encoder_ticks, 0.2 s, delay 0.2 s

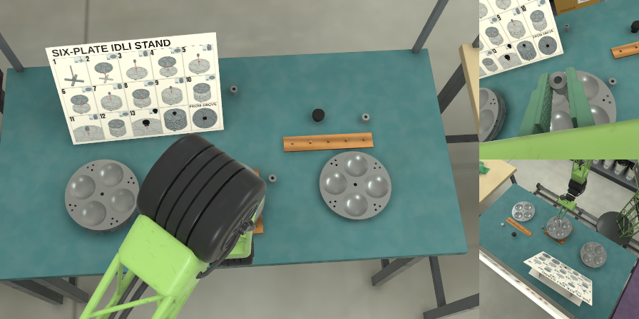R joints -15 50 129 139 56 1, 766 321 220, 48 69 -55, 82 -57 0, 20. Torso joints 873. Base. Camera 502 -48 1497, 23 27 -93, 79 -62 1
1881,2617,3519,3633,2690,2055,20,873,0,0,2048

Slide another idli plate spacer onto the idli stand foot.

1881,2628,3518,3637,2697,2047,10,873,0,0,2048
